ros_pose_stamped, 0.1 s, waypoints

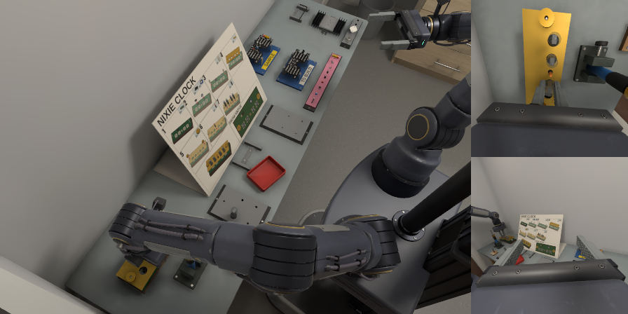R 326 -315 1110, 76 64 -7, 64 -76 -5, 110. L 462 497 866, 0 0 -100, -99 -16 0, 17. Camera 183 595 1759, 27 -44 -86, -80 -60 5
right_pose: {position: {x: 0.3256, y: -0.3147, z: 1.1105}, orientation: {x: -0.693, y: -0.236, z: -0.634, w: 0.250}}
right_gripper: {position: 0.1100}
left_pose: {position: {x: 0.4617, y: 0.4971, z: 0.8663}, orientation: {x: 0.761, y: -0.649, z: 0.002, w: 0.001}}
left_gripper: {position: 0.0167}

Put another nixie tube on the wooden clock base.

right_pose: {position: {x: 0.3259, y: -0.3148, z: 1.1102}, orientation: {x: -0.692, y: -0.235, z: -0.635, w: 0.250}}
left_pose: {position: {x: 0.4615, y: 0.4976, z: 0.8593}, orientation: {x: 0.760, y: -0.650, z: 0.000, w: 0.003}}
left_gripper: {position: 0.0000}
